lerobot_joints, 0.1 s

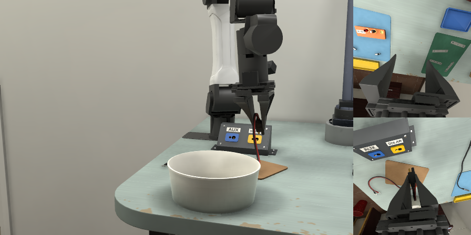R joints 26 -11 123 62 86 26, 229 -185 881, 6 10 -99, -1 100 10, 16. L joints 1 28 72 83 89 1, 398 294 909, -7 -1 -100, 0 100 -1, 75. Camera 1138 -67 1081, -93 -31 -20, -31 95 0
{"right_j1.pos": 25.9, "right_j2.pos": -11.0, "right_j3.pos": 123.5, "right_j4.pos": 62.1, "right_j5.pos": 86.4, "right_j6.pos": 25.8, "right_grip.pos": 22, "left_j1.pos": 0.6, "left_j2.pos": 28.5, "left_j3.pos": 72.5, "left_j4.pos": 82.8, "left_j5.pos": 89.3, "left_j6.pos": 0.5, "left_grip.pos": 100}

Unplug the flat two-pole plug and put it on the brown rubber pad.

{"right_j1.pos": 25.2, "right_j2.pos": -11.9, "right_j3.pos": 123.3, "right_j4.pos": 62.4, "right_j5.pos": 86.1, "right_j6.pos": 26.6, "right_grip.pos": 18, "left_j1.pos": 0.6, "left_j2.pos": 28.5, "left_j3.pos": 72.5, "left_j4.pos": 82.8, "left_j5.pos": 89.3, "left_j6.pos": 0.5, "left_grip.pos": 100}
